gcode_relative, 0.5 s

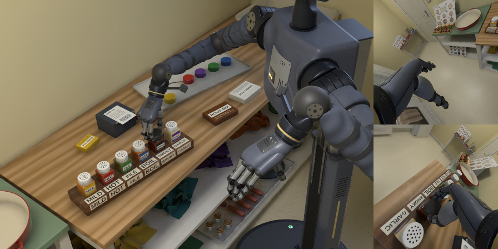R 479 -249 116, 0 0 -100, 72 69 0, 43, tips 15 15 124, 24 73 125, 5 74 125, -10 42 56, -22 42 51. L 373 440 463, 0 0 -100, -100 0 0, 96, tips 15 12 123, 21 -106 124, 4 -106 125, -13 -107 122, -28 -104 102. Base. Camera 692 1162 1238, -18 -77 -61, -96 28 -6

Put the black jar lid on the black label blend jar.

T1 G91 G1 X2.5 Y-1.9 Z-0.5 A-0.1 B0.2 C-58.3 S28.4
